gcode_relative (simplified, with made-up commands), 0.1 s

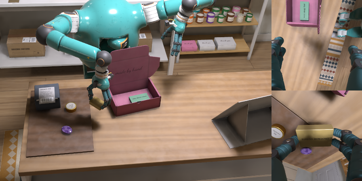R 566 -184 119, 10 -15 -98, 80 60 0, 64, tips 0 -44 146, 12 38 147, -12 37 147. L 400 219 269, 3 -35 -94, -100 -5 -1, 126, tips 0 75 145, 12 -74 147, -12 -74 147. Base. Camera 1855 -446 1373, -70 24 -67, 29 96 5

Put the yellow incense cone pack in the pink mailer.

T1 G91 G1 X-10.2 Y10.9 Z0.8 A0.2 B0.1 C-4.3 S49.7
